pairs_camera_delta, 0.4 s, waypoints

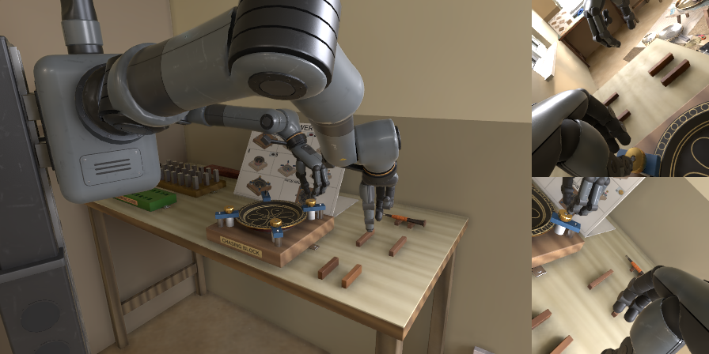R 232 92 769, 5 96 29, 41 -28 87, 44, tips 16 16 123, 26 77 124, 6 77 125, -13 40 66. L 129 41 1014, 5 95 29, -73 -17 66, 12, tips 15 -35 122, 25 -63 125, 6 -64 124, -13 -41 64. Base. Camera 469, -4 -95 -29

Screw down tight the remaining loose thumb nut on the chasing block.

R: position x=+1 y=+1 z=+0 thumb thumb_x=-1 thumb_y=-1 thumb_z=+0 index index_x=+0 index_y=+0 index_z=+0 middle middle_x=+0 middle_y=+0 middle_z=+0 ring ring_x=+0 ring_y=+1 ring_z=-1 | L: position x=+1 y=-3 z=-2 rotation rx=-0.1 ry=+0.0 rz=+0.3 grip=+33 thumb thumb_x=+2 thumb_y=+19 thumb_z=+1 index index_x=+1 index_y=-14 index_z=+0 middle middle_x=+0 middle_y=-13 middle_z=+1 ring ring_x=+0 ring_y=+1 ring_z=+3
